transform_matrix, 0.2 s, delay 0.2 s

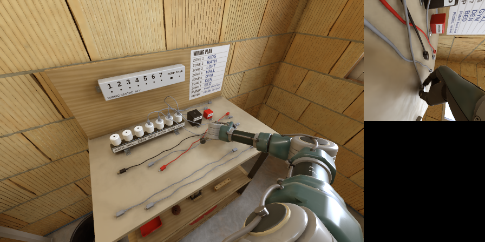R 414 -590 15, -46 -59 -66, 79 -61 0, 0, tips 15 39 124, 15 62 126, 7 44 69, -9 40 61, -21 39 55. Base. Head -33 41. Camera 123 -52 599, 64 -41 -65, -54 -84 0
matrix: 0.400 0.794 -0.459 0.414 0.526 -0.609 -0.594 -0.590 -0.751 -0.004 -0.661 0.015; gripper: 0.000; thumb: 0.015 0.039 0.124; index: 0.015 0.062 0.126; middle: 0.007 0.044 0.069; ring: -0.009 0.040 0.061; little: -0.021 0.039 0.055
base: 0.000 0.000 0.000
head: -0.574 0.710

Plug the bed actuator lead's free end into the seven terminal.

matrix: 0.352 0.844 -0.404 0.424 0.560 -0.536 -0.632 -0.580 -0.750 -0.004 -0.662 0.087; thumb: 0.016 0.045 0.122; index: 0.016 0.053 0.124; middle: 0.007 0.044 0.064; ring: -0.009 0.041 0.057; little: -0.021 0.041 0.052
head: -0.572 0.710
